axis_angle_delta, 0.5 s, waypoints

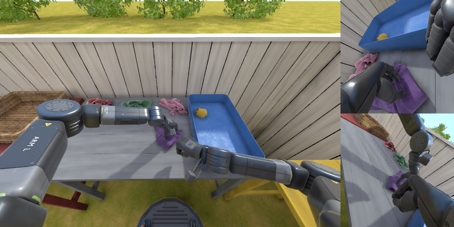R 351 -47 861, 19 16 -97, 75 62 24, 0, tips 14 40 123, 22 49 125, 5 49 124, -13 51 122, -28 53 109. L 479 0 814, -9 10 -99, -67 73 14, 32, tips 15 -23 124, 21 -70 125, 4 -70 126, -13 -70 121, -28 -73 109. Base. Head 0 43. Camera 94 -1 1387, 70 0 -71, 0 -100 0

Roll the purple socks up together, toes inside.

right position: 0.0 0.0 0.0; thumb: 0.0 0.3 -0.1; index: 0.0 0.1 0.0; middle: 0.0 0.0 0.0; ring: 0.0 -0.1 0.0; little: 0.0 0.0 0.0
left position: 2.2 -2.5 -0.7; rotation: -0.67 -0.66 0.34 6.7; gripper: 3.2; thumb: 0.0 0.0 0.0; index: 0.0 0.0 0.0; middle: 0.0 0.0 0.0; ring: 0.0 0.0 0.0; little: 0.0 0.0 0.0
base: 0.0 0.0 0.0
